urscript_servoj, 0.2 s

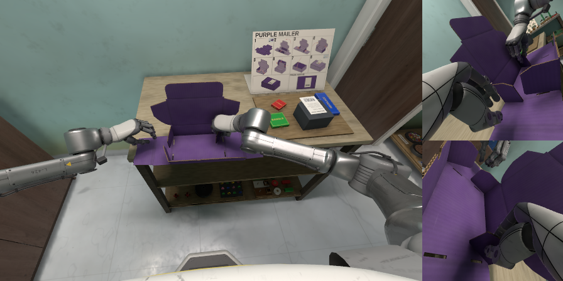R joints 35 42 -58 108 29 -43 4, 629 -90 860, 36 0 -93, 42 89 16, 0, tips 18 45 132, 18 57 135, 7 49 68, -11 47 60. L joints 39 65 -76 98 16 14 43, 611 201 885, 26 -44 -86, -44 74 -51, 16, tips 16 -35 134, 25 -68 135, 7 -67 136, -12 -67 132. Torso joints 785. Base. Head -5 52. Camera 127 -6 1476, 61 -6 -79, -9 -100 0
servoj([0.6039, 0.7305, -1.0142, 1.8905, 0.5126, -0.7467, 0.0694]) # right
rq_move(255) # right
set_thumb([0.018, 0.045, 0.132]) # right
set_index([0.018, 0.057, 0.135]) # right
set_middle([0.007, 0.049, 0.068]) # right
set_ring([-0.011, 0.047, 0.060]) # right
servoj([0.6881, 1.1282, -1.3310, 1.7125, 0.2786, 0.2506, 0.7529]) # left
rq_move(215) # left
set_thumb([0.016, -0.035, 0.134]) # left
set_index([0.025, -0.068, 0.135]) # left
set_middle([0.007, -0.067, 0.136]) # left
set_ring([-0.012, -0.067, 0.132]) # left
set_torso([0.785])
set_base([0.000, 0.000, 0.0000])
set_head([-0.0916, 0.9146])

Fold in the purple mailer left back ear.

servoj([0.5962, 0.7208, -1.0253, 1.8726, 0.5138, -0.7413, 0.0653]) # right
set_thumb([0.020, 0.071, 0.119]) # right
set_index([0.025, 0.025, 0.117]) # right
set_middle([0.007, 0.048, 0.068]) # right
servoj([0.6943, 1.1287, -1.3366, 1.7100, 0.2796, 0.2535, 0.7568]) # left
rq_move(217) # left
set_index([0.025, -0.067, 0.135]) # left
set_middle([0.007, -0.067, 0.135]) # left
set_torso([0.784])
set_base([0.000, 0.000, 0.0003])
